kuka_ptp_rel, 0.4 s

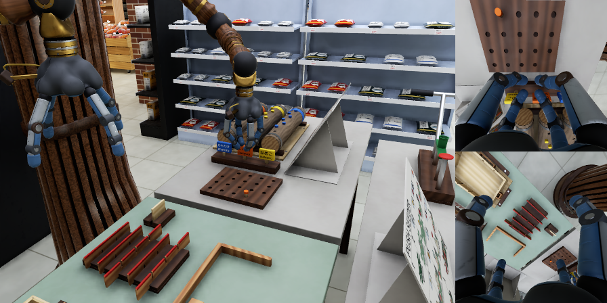R joints 91 60 -102 125 59 -97 -55, 474 -423 339, 0 0 -100, 0 100 0, 195, tips 0 -110 179, 109 0 179, 0 109 179, -109 0 179. L joints 49 46 -104 93 45 -83 99, 585 147 130, -1 1 -100, -68 -73 0, 29, tips 0 24 179, 24 0 179, 0 -24 179, -24 0 179. Torso joints 642. Base. Camera 1100 -882 621, -45 79 -41, 87 48 -2

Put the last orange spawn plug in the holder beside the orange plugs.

R: PTP_REL {A1 -0.01, A2 0.06, A3 0.14, A4 0.18, A5 0.12, A6 -0.15, A7 0.11}
L: PTP_REL {A1 -16.80, A2 -0.35, A3 8.61, A4 -12.95, A5 1.51, A6 3.05, A7 1.45}
SET_torso({t1 -1.5})
